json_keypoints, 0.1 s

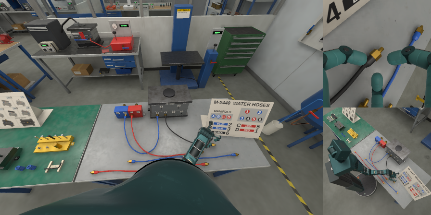R 482 -275 51, 4 -63 -78, -84 -44 31, 34, tips 0 -26 136, 22 13 137, -22 13 137. Base. Camera 104 17 819, 61 14 -78, 22 -98 0
{"arm": {"points": [477.4, -199.8, 144.1, 504.9, -263.0, 42.2, 459.0, -286.8, 59.1], "thumb": [0.0, -25.6, 136.3], "index": [22.1, 12.8, 136.7], "middle": [-21.9, 12.7, 136.8]}, "base": [0.0, 0.0, 0.000]}

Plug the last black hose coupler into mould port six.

{"arm": {"points": [469.9, -187.2, 143.0, 497.0, -250.5, 41.0, 450.9, -274.2, 58.1], "thumb": [0.0, -25.7, 136.3], "index": [21.8, 13.2, 136.8], "middle": [-22.5, 13.5, 137.2]}}
